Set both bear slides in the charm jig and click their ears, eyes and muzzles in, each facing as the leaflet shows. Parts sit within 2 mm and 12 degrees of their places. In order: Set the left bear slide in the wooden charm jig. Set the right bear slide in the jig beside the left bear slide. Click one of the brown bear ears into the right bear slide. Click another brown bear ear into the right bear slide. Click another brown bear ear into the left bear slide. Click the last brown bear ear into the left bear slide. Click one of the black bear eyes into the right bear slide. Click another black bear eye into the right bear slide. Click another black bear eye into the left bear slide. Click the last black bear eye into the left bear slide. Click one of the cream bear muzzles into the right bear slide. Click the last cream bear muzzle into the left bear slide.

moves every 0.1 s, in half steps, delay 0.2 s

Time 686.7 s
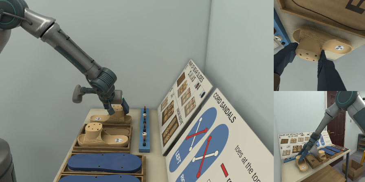C519 R471615511502576565400499504061e397505459

hold
R498488501
R498474499499502498500
R497454497496510499500
R494442490491524502500
R495448482482548505500
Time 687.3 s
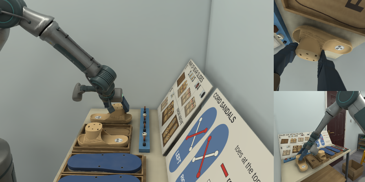C519 R471611511505577564400500507061e394503458

R495460474475570508500
R493478471476576510500
R495488474480570511500
R497496474484566512500
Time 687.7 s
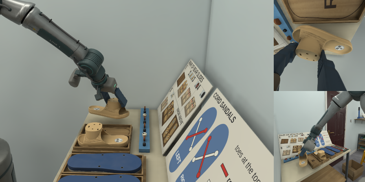C519 R470603506525586545413499549061e377495459

R497496474487566511500
R495498474491568512500
R495498474492572512500
R495498472495578511500
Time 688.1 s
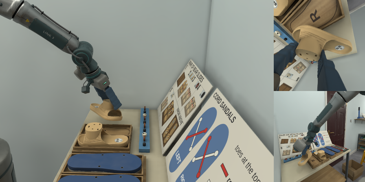C519 R470603501534591522445500584061e372493461

R496500470495582509500
R495500465499586504500
R495500464500590500500
R493498465497592495500
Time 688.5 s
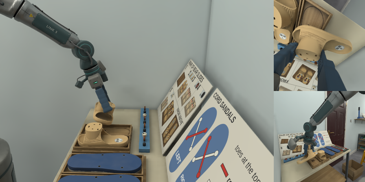C519 R470603495534594500500500600061e372493463

R495500465494594492500
R495500465489594487500
R495502464485594486500
R495500465479592484500
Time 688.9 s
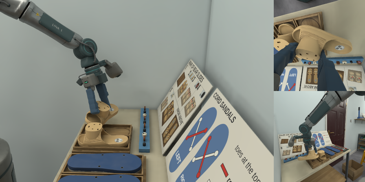C519 R469603487531592474562501578061e376495468

R495504465475590487500
R494504467472586490500
R496506470474578495500
R496508478480556497500
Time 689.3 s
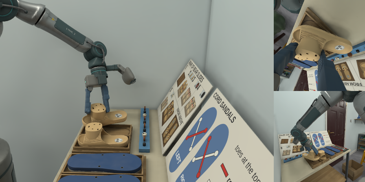C519 R469604480514583445597500524061e388503476

R495508486488532499500
R495502495494514500500
hold
hold
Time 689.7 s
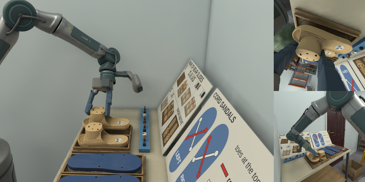C519 R469606477498577436600500496061e397509480

hold
R498506499
R498512499
R500516500
R498516499
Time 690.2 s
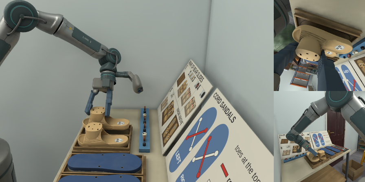C519 R469607477497577436600500496061e398510480

R498516499
R498514499
R498510501
R498508499
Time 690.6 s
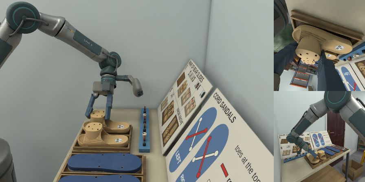C519 R469610477497576436600500496061e399511481

hold
R498502499
hold
hold
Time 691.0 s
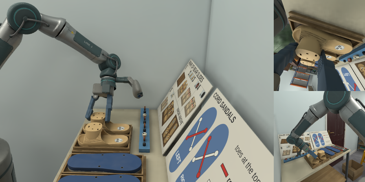C519 R469612477498576435600499496061e399511481

R498498499500500500500
hold
hold
hold
R499498498500500500520
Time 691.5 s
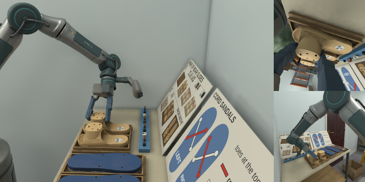C519 R469612477498576435600499496061e399511481

hold
hold
hold
hold
hold
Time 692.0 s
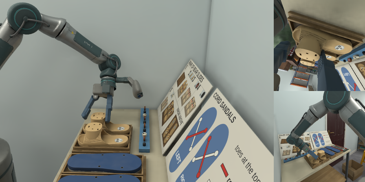C519 R469612477498576435600499496081e399511481

R500494500
R502490501502500501500
R502480501501498502500
R502460499
R505442504504500501500
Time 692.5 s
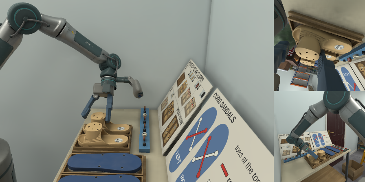C519 R469611477498576436600499496081e399511481

R511438511511502497500
R522446527522502494460
R540464550541504493460
R558480574559504489460
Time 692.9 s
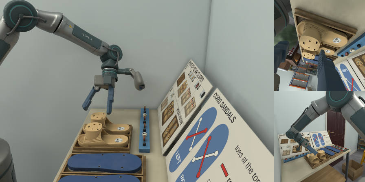C519 R471600479498580440600499496081e395508478

R575496591573504485460
R579506598579504482470
R581516599582502481500
R579520596578500480500
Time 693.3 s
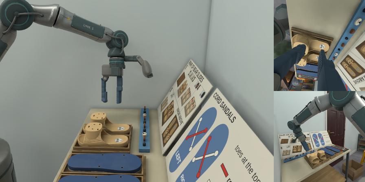C519 R484597495504598478599494491041e398508473

R577524591570500480500
R570530584559500483500
R563536573547500486500
R550538561534500489500
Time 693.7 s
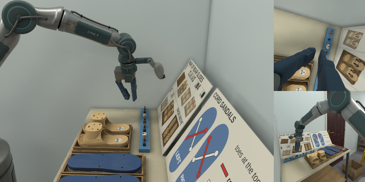C519 R500602514514595528599489487013e405512469

R533532540521500491500
R516522523
R506510510
hold
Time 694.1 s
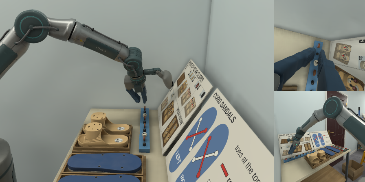C519 R509610525519586547598486485013e411518470

hold
R500504515
R502510530500502500500
R505518543
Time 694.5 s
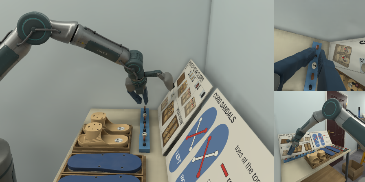C519 R510611526520586547598485485013e412519471

R506520547
R507522535
R503526518
R498524506
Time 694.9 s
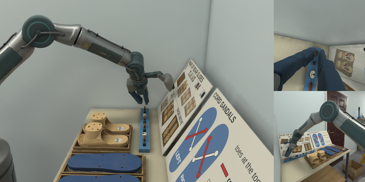C519 R511615535520586547598486484013e415524476

R496526501
R498520499
R498512499
hold
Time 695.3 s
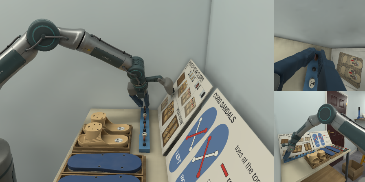C519 R511620536520586547598486484013e416525476

hold
R498498499
R498498499500500500493
hold
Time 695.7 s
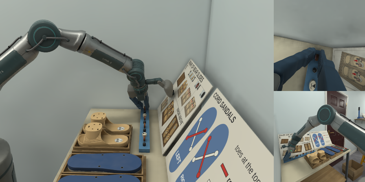C519 R512622536520586547598486484013e417526477

hold
hold
hold
hold
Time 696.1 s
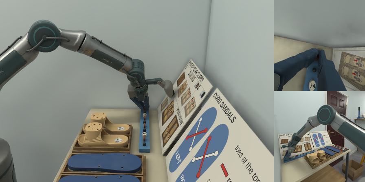C519 R512622536520586547598486484006e417526477

R498492501
R498486501
R498480499
R498476499
R496462499
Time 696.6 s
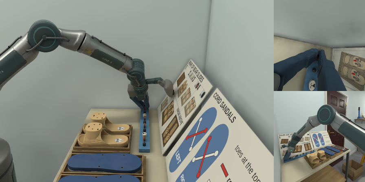C519 R512621536520586547598486484006e417526477

R493444496
R482418481
R467402460
R446406433501500498500
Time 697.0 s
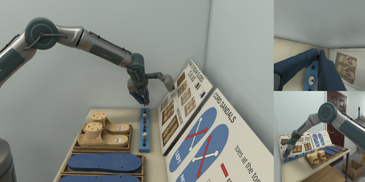C519 R511612536520586547598486484006e412520475

R431426413
R420450399499500498500
R415468394499500498500
R414482391499500498500
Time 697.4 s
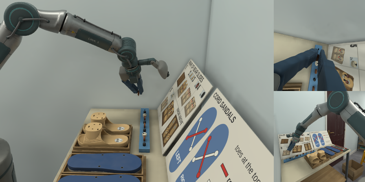C519 R500595521522585548597484484006e397505465

R414488389499498498500
R414492391
R415494394498498499500
R420502399496500499500
